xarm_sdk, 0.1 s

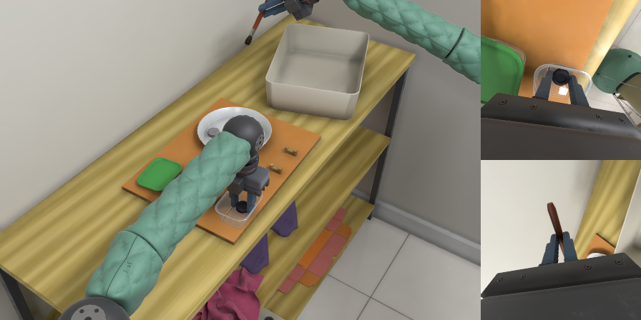R 1085 -322 260, 72 45 -53, -34 -44 -83, 11. L 735 59 31, 0 0 -100, -94 -34 0, 32. Camera 72 632 972, 56 -48 -67, -65 -76 0
right.set_servo_cartesian([1085.4, -321.9, 259.9, -122.2, -9.6, -52.4])
right.set_gripper_position(84)
left.set_servo_cartesian([735.0, 59.0, 31.0, 179.9, 0.0, -70.1])
left.set_gripper_position(246)

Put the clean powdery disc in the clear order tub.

right.set_servo_cartesian([1085.3, -321.9, 260.0, -122.2, -9.6, -52.5])
right.set_gripper_position(3)
left.set_servo_cartesian([735.2, 58.8, 29.6, 180.0, 0.0, -70.1])
left.set_gripper_position(362)
